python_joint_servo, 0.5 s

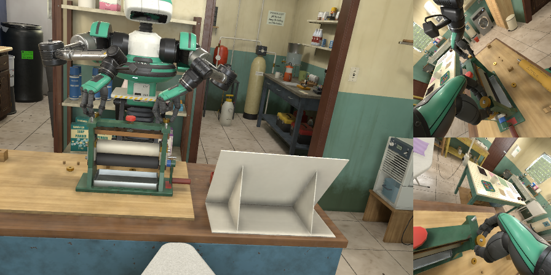R joints 80 31 -78 94 44 -103 95, 548 -128 278, 1 0 -100, 77 -64 1, 23, tips 14 27 124, 24 64 126, 6 65 126, -10 42 57, -22 41 51. L joints 72 33 -58 69 99 -83 -57, 546 121 278, 1 0 -100, -3 100 0, 23, tips 16 -27 124, 23 -66 125, 6 -64 125, -10 -41 58, -22 -41 52. Torso joints 427. Base. Camera 1789 88 630, -94 14 -31, 11 99 12
right.servo_j([1.402, 0.538, -1.358, 1.640, 0.769, -1.789, 1.651])
right.gripper.move(0.023)
right.move_thumb(0.014, 0.027, 0.124)
right.move_index(0.024, 0.064, 0.126)
right.move_middle(0.006, 0.065, 0.126)
right.move_ring(-0.010, 0.042, 0.057)
right.move_little(-0.022, 0.041, 0.051)
left.servo_j([1.258, 0.577, -1.019, 1.210, 1.726, -1.451, -1.000])
left.gripper.move(0.023)
left.move_thumb(0.016, -0.027, 0.124)
left.move_index(0.023, -0.066, 0.125)
left.move_middle(0.006, -0.064, 0.125)
left.move_ring(-0.010, -0.041, 0.058)
left.move_little(-0.022, -0.041, 0.052)
torso.move(0.427)
base.move(0.000, 0.000, 0.000)

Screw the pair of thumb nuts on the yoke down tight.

right.servo_j([1.384, 0.799, -1.338, 1.764, 1.008, -1.214, 0.777])
right.gripper.move(0.039)
right.move_thumb(0.014, 0.019, 0.125)
right.move_index(0.024, 0.073, 0.126)
right.move_middle(0.006, 0.073, 0.126)
right.move_ring(-0.010, 0.040, 0.062)
right.move_little(-0.021, 0.040, 0.055)
left.servo_j([1.212, 0.775, -1.096, 1.677, 1.211, -1.168, 0.195])
left.gripper.move(0.037)
left.move_thumb(0.015, -0.020, 0.124)
left.move_index(0.023, -0.072, 0.125)
left.move_middle(0.006, -0.073, 0.125)
left.move_ring(-0.010, -0.040, 0.062)
left.move_little(-0.021, -0.040, 0.055)
